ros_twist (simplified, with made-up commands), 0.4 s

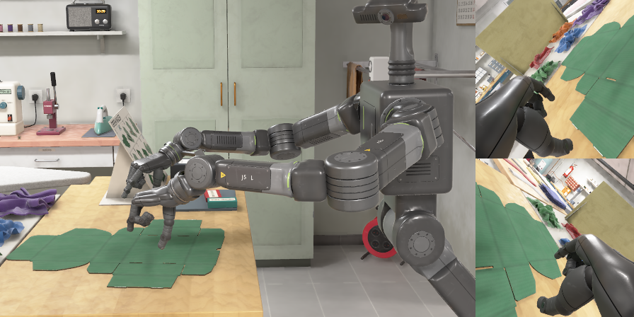R 675 -207 91, 36 18 -91, 70 60 39, 47, tips 15 6 124, 15 92 127, 6 44 74, -10 40 66, -22 39 59. L 605 262 121, 29 -11 -95, -82 48 -31, 47, tips 15 -5 124, 15 -89 125, 6 -44 74, -10 -40 66, -22 -39 60. Base. Camera 436 1831 581, -2 -98 -19, -100 2 -1

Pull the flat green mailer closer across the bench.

right_twist: {linear: {x: 0.016, y: -0.002, z: -0.016}, angular: {x: 0.00, y: 0.00, z: 0.00}}
right_gripper: {position: 0.033}
right_thumb: {thumb_x: 0.000, thumb_y: 0.021, thumb_z: -0.009}
right_index: {index_x: 0.000, index_y: -0.019, index_z: -0.003}
right_middle: {middle_x: 0.000, middle_y: 0.000, middle_z: -0.003}
right_ring: {ring_x: 0.002, ring_y: 0.000, ring_z: -0.003}
right_little: {little_x: 0.000, little_y: 0.000, little_z: 0.003}
left_twist: {linear: {x: 0.184, y: -0.134, z: -0.064}, angular: {x: -0.01, y: -0.14, z: -0.22}}
left_gripper: {position: 0.041}
left_thumb: {thumb_x: 0.000, thumb_y: -0.014, thumb_z: -0.001}
left_index: {index_x: 0.000, index_y: 0.016, index_z: 0.000}
left_middle: {middle_x: 0.000, middle_y: 0.000, middle_z: 0.000}
left_ring: {ring_x: 0.000, ring_y: 0.000, ring_z: 0.000}
left_little: {little_x: 0.000, little_y: 0.000, little_z: 0.000}
cmd_vel: {linear: {x: 0.000, y: 0.000}, angular: {z: 0.000}}
